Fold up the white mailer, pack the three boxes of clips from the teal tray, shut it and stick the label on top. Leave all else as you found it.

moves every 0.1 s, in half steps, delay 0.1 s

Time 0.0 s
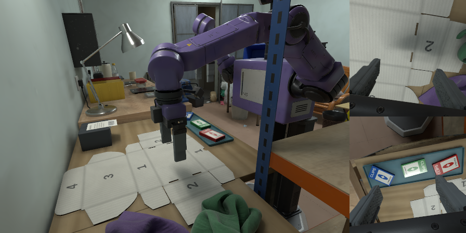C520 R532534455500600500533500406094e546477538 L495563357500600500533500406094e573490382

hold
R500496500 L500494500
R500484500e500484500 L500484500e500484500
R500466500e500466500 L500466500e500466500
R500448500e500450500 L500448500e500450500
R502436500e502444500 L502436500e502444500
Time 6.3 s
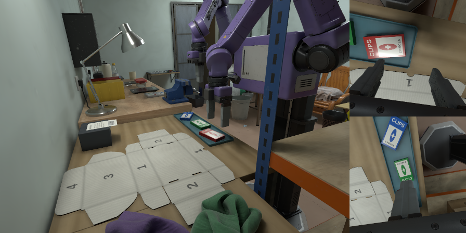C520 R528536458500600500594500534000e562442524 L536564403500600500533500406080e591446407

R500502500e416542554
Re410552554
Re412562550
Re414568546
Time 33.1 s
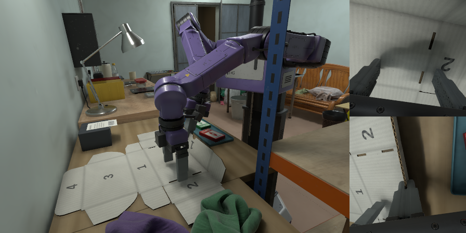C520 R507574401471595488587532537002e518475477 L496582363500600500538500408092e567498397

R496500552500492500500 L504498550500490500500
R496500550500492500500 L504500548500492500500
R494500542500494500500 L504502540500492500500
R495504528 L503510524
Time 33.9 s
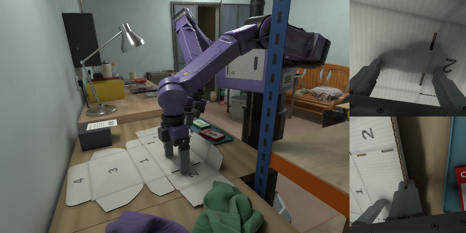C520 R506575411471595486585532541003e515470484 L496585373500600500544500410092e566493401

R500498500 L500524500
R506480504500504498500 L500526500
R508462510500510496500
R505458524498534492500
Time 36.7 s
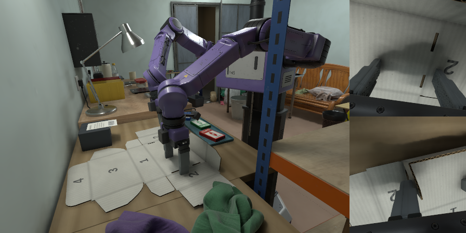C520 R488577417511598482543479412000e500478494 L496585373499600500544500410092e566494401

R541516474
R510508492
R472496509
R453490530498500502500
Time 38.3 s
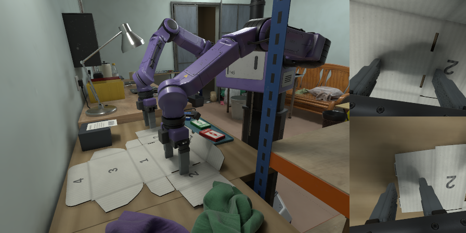C520 R467582445504600493554492416040e494477509 L496585373499600500544500410092e566494401

R496504496
R496504496500500500500
hold
R498506496
R498516492
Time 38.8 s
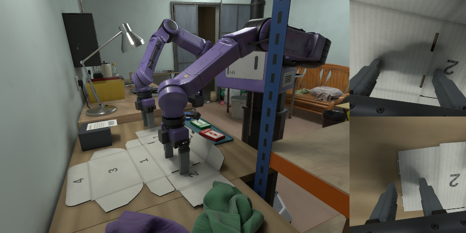C520 R467582446504600493554492416040e494477509 L496585373499600500544500410092e566494401

R500526490
R499528488
R500522490
R501514486
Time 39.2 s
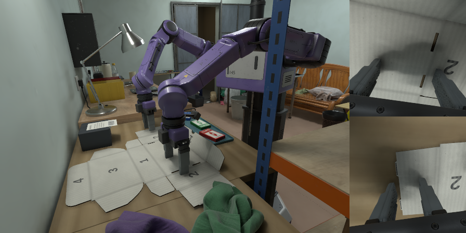C520 R468585444504600493554492416040e494479507 L496585373499600500544500410092e566494401

R505508480
R505506480
R503506482
R503500484
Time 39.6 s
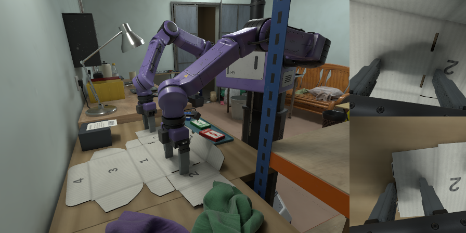C520 R468586443503600494554494416042e494479505 L496585373499600499544500410092e566494401

R501496484e498500508
R503488484494498504500e502488510 L500526500
R503480484491498512500e513470511
R505470480485498523500e528450507
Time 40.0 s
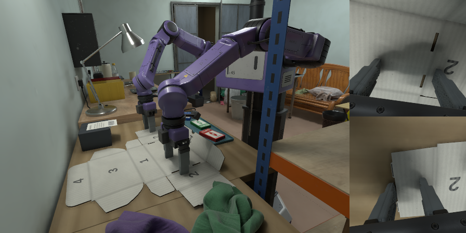C520 R468584443502600494554494416042e495477505 L496585372500600500544500410092e566494400

R507464478483498529500e542438500 L500526502
R511460469481502525500
R514460463483506517500
R518464453486514503500
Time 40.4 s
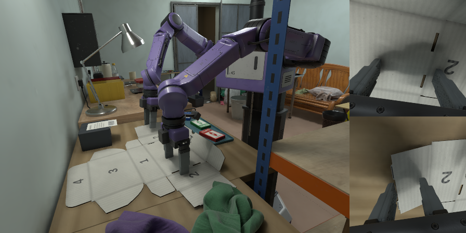C520 R469578440486598485554495416040e502467504 L496585372499600499544500410092e566494401

R512470457492518490500
R507490470505516470500
R499510486518508457460
R496518496518502463500
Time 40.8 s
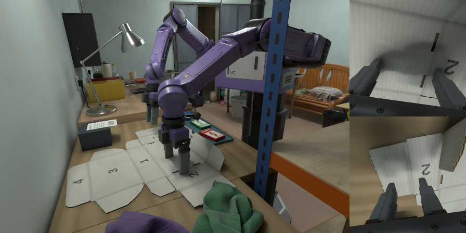C520 R472573434492598484545489411039e500470504 L496585372499600499544500410092e566494401

R496514500
hold
R500502498
R498490496500500498500
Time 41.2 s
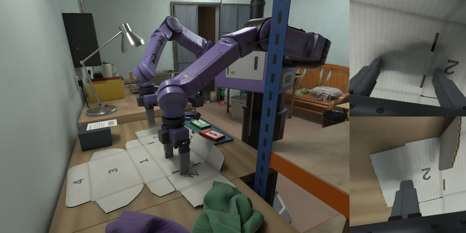C520 R472575435504599490544489411000e497475503 L496585372499600499544500410092e566494401

R498478494498500498500
R499462488494500496500
R503452482492500494500
R509446470488500493500
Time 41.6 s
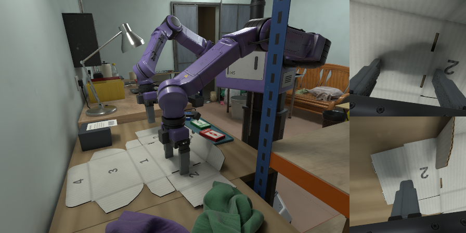C520 R472570434505599488544487411000e498472506 L496585372499600499544500410092e566494401

R514448459488500493500
R520456449486500493500e498496508
R522466445486500493500
R523480443486500493500
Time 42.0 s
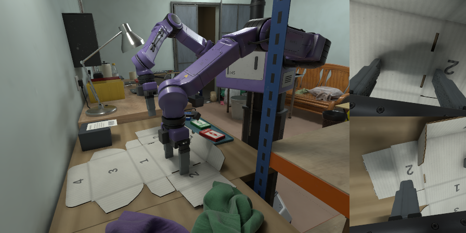C520 R475561427509598480543478412000e498471507 L496585372499600499544500410092e566494401

R520490447488500493500
R512498463
R503500482498500498522
R494488504508500504500
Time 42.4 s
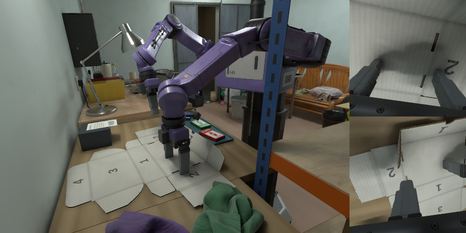C520 R479559420512596474542471414000e498472505 L496585372499600500544500410092e566494401

R483474517518500509500
R459464518535500516500
R430464509545502524500
R402478494535502522500
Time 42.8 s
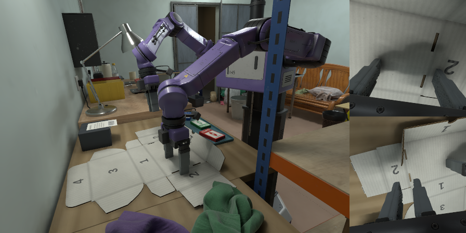C520 R473553423504599490544489411022e503470499 L496585372499600499544500410092e566494401

R381502483519500519500
R381540485505500514500
R396574493498500510478
R430604505
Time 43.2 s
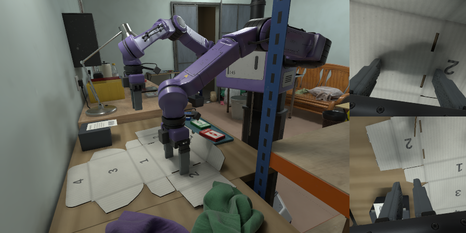C520 R457555421496600498544500410021e501481490 L496585372499600500544500410092e566494401

R461622514e472564497
R481626517
R489614517
R492578510
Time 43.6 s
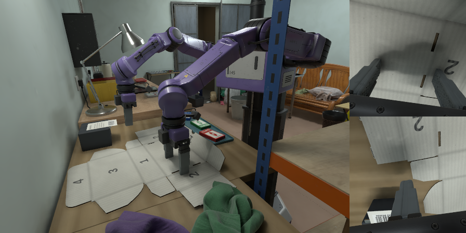C520 R450577424494600497544500410000e497492489 L496585372499600500544500410092e566494401

hold
hold
hold
hold
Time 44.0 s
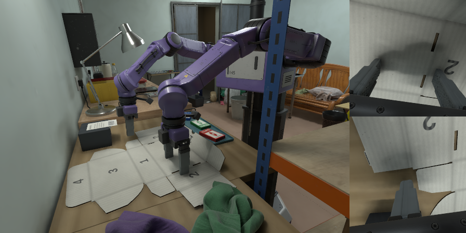C520 R450581425493600497544500410000e497493489 L496585372499600499544500410092e566494401

R498516492 L500528502
R497528488 L500530502
R497534488 L500532502
R497530488 L500534502
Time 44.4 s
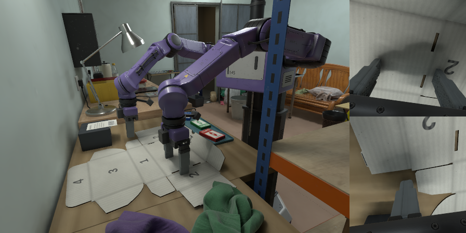C520 R450584424494600497544500410000e497496488 L496585372499600499544500410092e566494401

R501520484500498500500
R505510478
R505498480
R501490484
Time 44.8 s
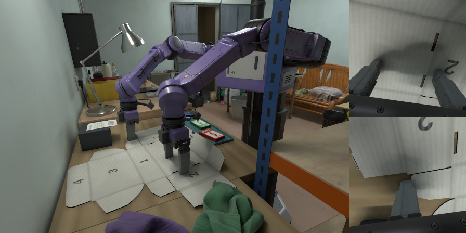C520 R451585422493600497544501410000e498498486 L496585372499600499544500410092e566494401

R501480484
R503474482
R505468478496500502500
R507466476496500504500
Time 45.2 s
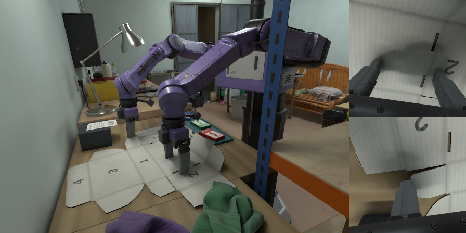C520 R451580421492600497544501410000e499495486 L496585372499600499544500410092e566494400

R511466469490500506500
R514468463486500505500
R518470455482500505500
R522476449478500503500
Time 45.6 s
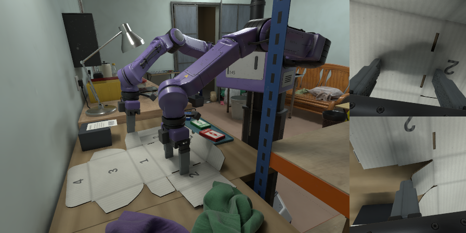C520 R453574416488599490544496410000e500488487 L496585372499600499544500410092e566494400

R525484443476502503500
R525490441474502503500
R525502439476502501500
R525514441476502499500
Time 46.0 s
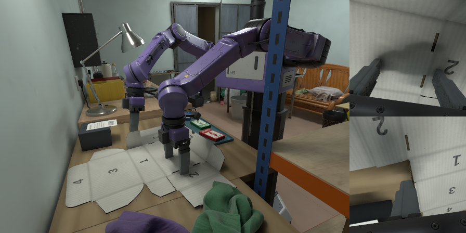C520 R459571406486596475543483412000e502485487 L496585372499600499544500410092e566494401

R523528443480502497500e498520492
R522538447484500497500
R518550453
R512550461
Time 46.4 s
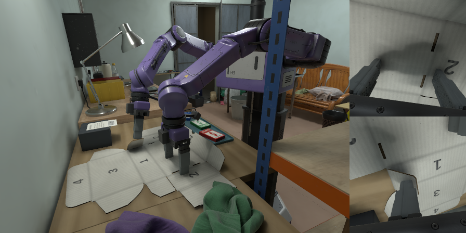C520 R463576398487593466543475413000e502489484 L496585372499600499544500410092e566494401

R503530482500500498500
R494500500
R487478515
R483470521
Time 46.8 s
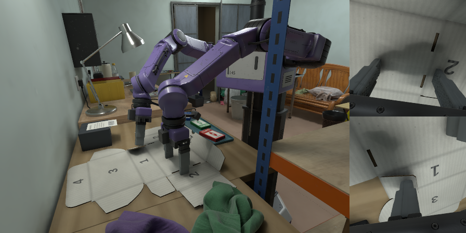C520 R463577397487593466543474413000e502490484 L496585372499600499544500410092e566494401

R474466535510500502500
R468466549520498501500
R472466549528496489500
R480468543529494477500
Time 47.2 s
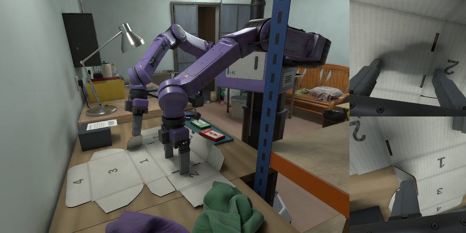C520 R460570405488596474543482412000e501485487 L496585372499600499544500410092e566494401

R493472556531494471500
R501480578531494475540
R506492600527496487500
R509506610522498497500e487444561
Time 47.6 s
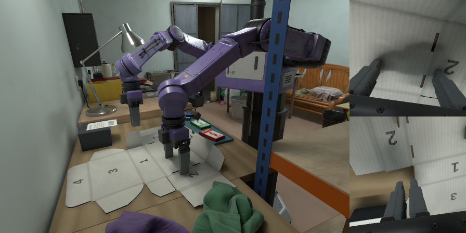C520 R460566418502600491544491411040e499485491 L496585372499600499544500410092e566494401

R513524608516496501500e487446567
R517542601510494502500
R520562585502488500500
R519572571496486496500
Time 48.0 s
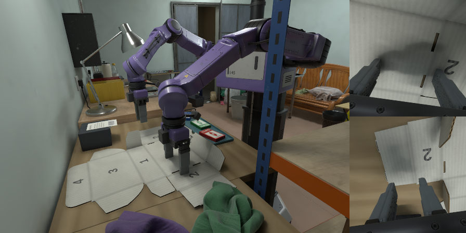C520 R463571436501600497547497412040e497477502 L496585372499600499544500410092e566494401

R518570553494484494500
R514558539496486494500
R507538522
hold
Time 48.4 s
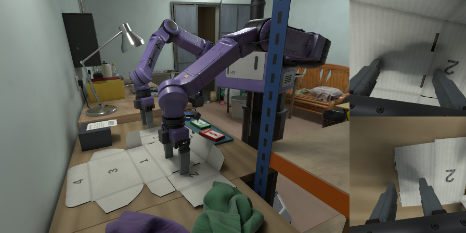C520 R467581444504600493554492416040e494478508 L496585372499600499544500410092e566494401

R498510500
hold
R496504496
R496506494
R498516492
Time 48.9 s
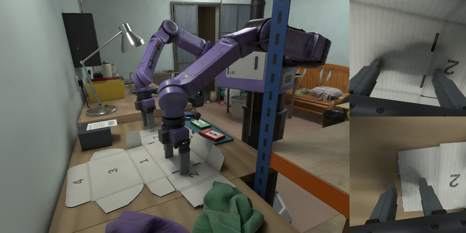C520 R467582445504600494555493417040e494478509 L496585372499600499544500410092e566494401

R500528492
R500530492
R500524490
R503514482
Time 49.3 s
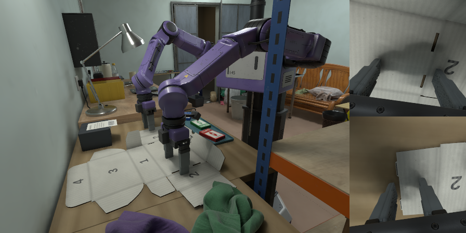C520 R467585444504600494555493417040e493480507 L496585372499600499544500410092e566494401

R505508478
R505506478
R503504480
R503500482e496504506
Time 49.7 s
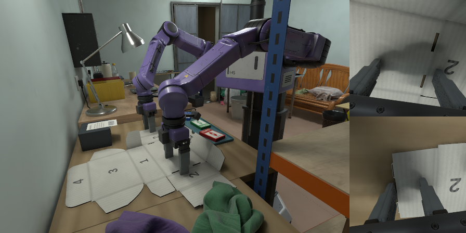C520 R468586443503600495554494416042e494480505 L496585372499600499544500410092e566494400

R501496482496498498500e496500510
R503488482492498504500e503486512 L500534502
R503480480489498513500
R505472476485498523500
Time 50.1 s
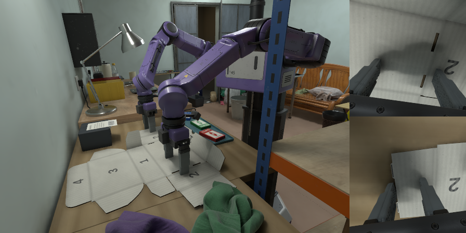C520 R468584443501600494554494416042e495478506 L496585372499600499544500410092e566494400

R507466472481498527500
R510464465481502525500
R514464459483506517500
R518466451486512503500
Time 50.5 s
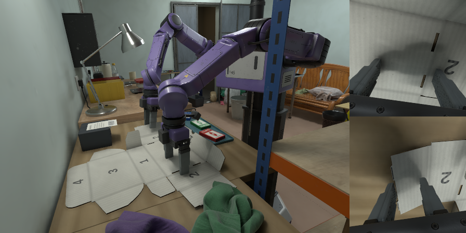C520 R469578441485598485554496416043e502467504 L496585372499600499544500410092e566494400

R518474449489516486500
R512496459503514468500 L500534502
R501514480516508455460 L500534502
R496518494518502461500
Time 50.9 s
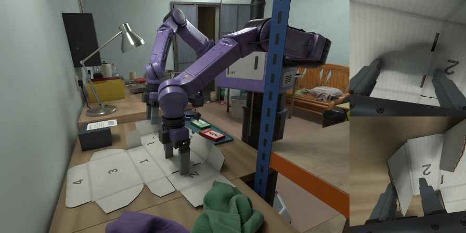C520 R472573434491598484546490412040e500471504 L496585372499600499544500410092e566494401

hold
hold
R496504498 L500534502
R496494498500500498500
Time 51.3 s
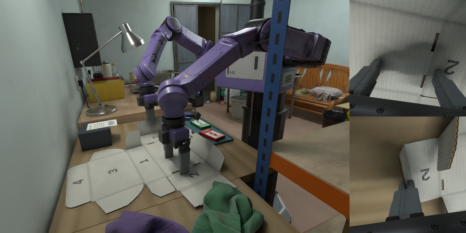C520 R472575434504599490544489411002e497475503 L496585372499600499544500410092e566494401

R496482494498500496500 L500534502
R500464490496500496500e499490520
R503454482494500494500
R509448470490500492500
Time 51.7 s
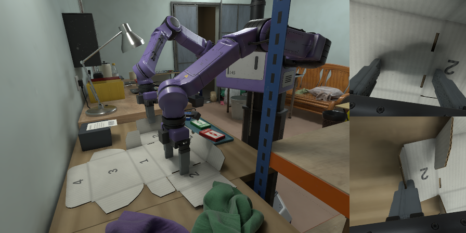C520 R472569433506599487544486411002e497473507 L496585372499600499544500410092e566494401

R514448459488500493500
R520454447486500491500
R521466441486500491500
R523480439486500493500
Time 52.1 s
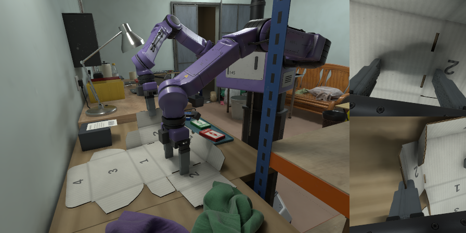C520 R475561427509598480543478412002e498472507 L496585372499600499544500410092e566494401

R520492445488500493500
R512500459
R503502480496500498520
R492490500506500502500
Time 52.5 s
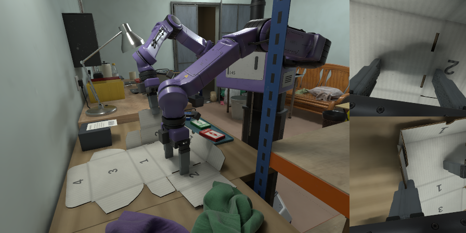C520 R479558420512596475543472414006e498473505 L496585372499600499544500410092e566494401

R485476513516500507500
R482468505533500515500
R489474488541502520500
R504496458537500518500
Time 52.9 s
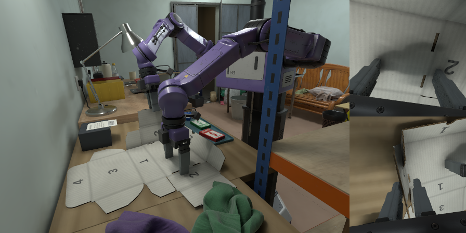C520 R478553421505599489544488411022e503470499 L496585372499600499544500410092e566494400

R521518433525500511540e538536408
R529534425512500505540e526548421
R529536431504500502540
R518528451500500500519
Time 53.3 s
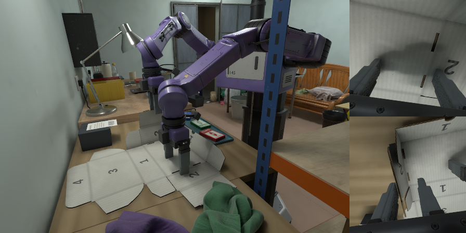C520 R482556411500600500544500410062e509476484 L496585372499600499544500410092e566494401

hold
hold
hold
hold
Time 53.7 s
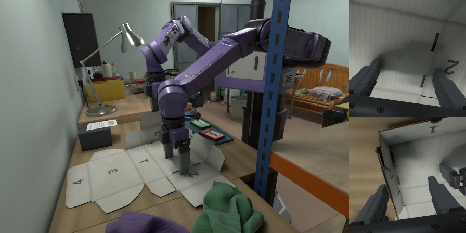C520 R484558407500600500544500410070e510478482 L496585372499600499544500410092e566494401

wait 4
R494506494
hold
hold
R494506496
hold
hold
R490486502
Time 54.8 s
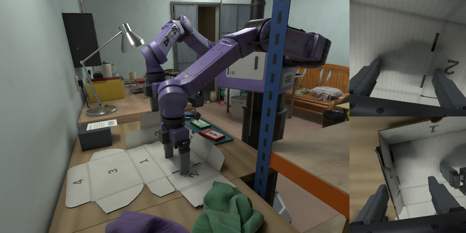C520 R484558407500600500544500410070e510478482 L496585372499600499544500410092e566494401

R486468511
R485454513
R486458511 L500530502
R490472504 L500510502
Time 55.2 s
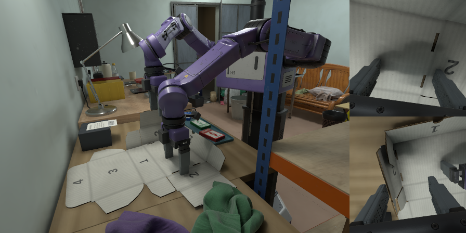C520 R482550410500600499544500410070e510474485 L496585372499600499544500410092e566494401

R494492498 L502482500502504498500
R501514486 L512448489500518494500
R511530475500500500510 L525416475500534492500
R520552465 L540414460497554488500
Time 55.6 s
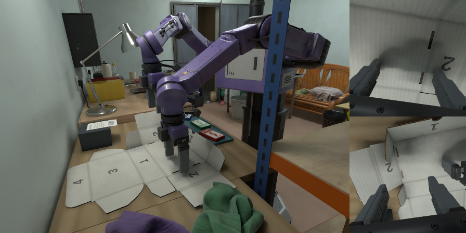C520 R482553407500600500544500410080e510475484 L499576370503600499532499405092e568489400

R522572459 L552434448497568484460
R516592465 L557456437497576480460
R507602478 L559470431497578478460
R502604492e489556480 L561482433497578480486
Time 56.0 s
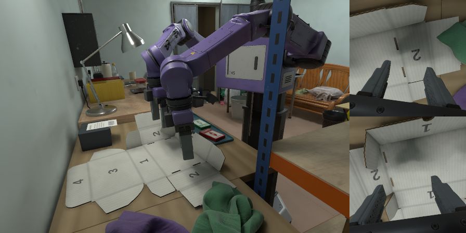C520 R485566402500600500544500410080e511484477 L507569360511599495494496400051e572484396

R500600500 L565496435497578480500
R500586502 L569512435497576482500
R500574502 L567528435497570482500
R500564500 L561536441497562484500
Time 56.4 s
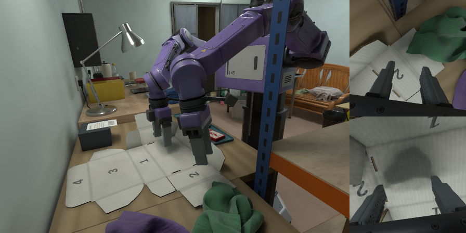C520 R485582402500600500544500410080e510493475 L519570349518597487450497414045e577481391

R500556500 L552534450497550486500
R500538500 L533522469498532492500
L513512485
L500508494
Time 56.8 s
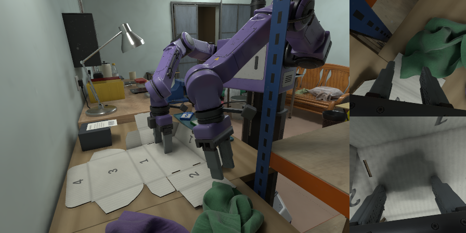C520 R485585402499600499544500410080e510496473 L526574343519596481431500428045e579481388

hold
hold
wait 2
L492504496
L490506494
